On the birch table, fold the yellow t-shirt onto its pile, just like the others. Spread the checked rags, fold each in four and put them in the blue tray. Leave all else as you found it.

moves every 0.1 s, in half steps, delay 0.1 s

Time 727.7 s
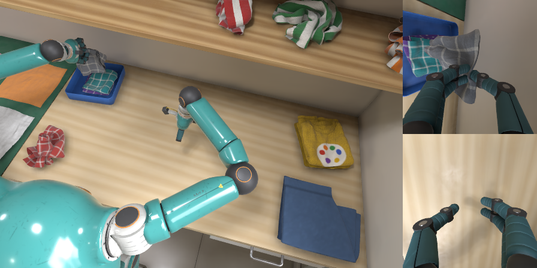C558 R497729399488599508521494598040t500471646i512528647m488528647e540682330 L392709484511566574510425565000t500508643i512493644m488491644e324677399

L507522548
L507520548500500500500
L506522538498500501500
L505526528498500501500
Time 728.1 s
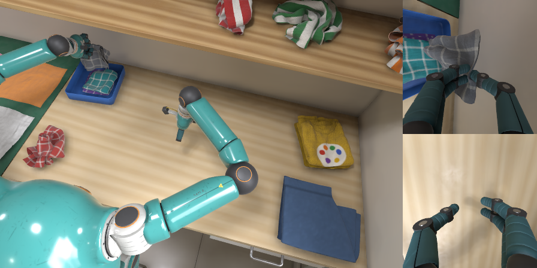C558 R497729399488599508521495598040t500471646i512528647m488528647e540682330 L393713494511566574510425565000t500508643i512493644m488491644e331680402

L504530520496500501500
L502534512496500501500
L502534506494500502500
L497534499492500500500
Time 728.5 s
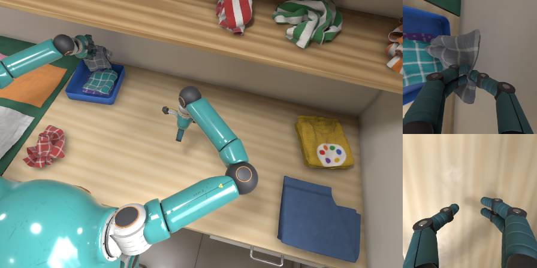C558 R496729399488599508521495598040t500471646i512528647m488528647e540682330 L394719498511568572510427567000t500508643i512493644m488491644e334682403

L498532486490500501500
L497530476490500501500
L495528472488500502500
L495530470486500502500
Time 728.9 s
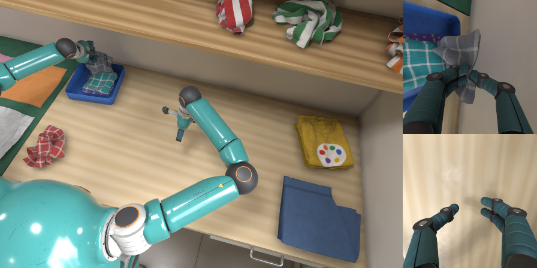C558 R496729399488599508521495598040t500471646i512528647m488528647e540682330 L393727495510574567511432573000t500508643i512493644m488491644e333685403

L497532470484500503500
L495532472482500502500
L495532472480500502500
L495532472480500504500
